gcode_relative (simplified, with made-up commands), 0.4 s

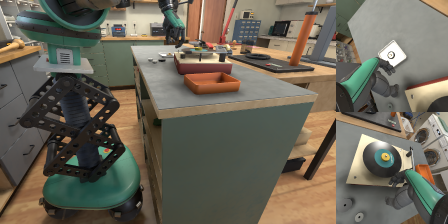R 450 -108 972, -12 24 -96, 60 -76 -26, 35, tips 15 22 124, 23 72 125, 7 71 125, -10 40 66, -22 39 59. L 551 61 978, -10 -38 -92, -23 -89 39, 35, tips 15 -22 124, 24 -72 125, 6 -72 125, -10 -40 66, -22 -39 59. Base. Camera 18 -861 1057, 42 78 -47, 88 -47 1

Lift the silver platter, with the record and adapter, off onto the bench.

T1 G91 G1 X49.1 Y-51.9 Z3.8 A6.0 B5.4 C-13.4 S35.4
T2 G91 G1 X13.8 Y-53.9 Z4.6 A-5.1 B0.9 C8.3 S35.2
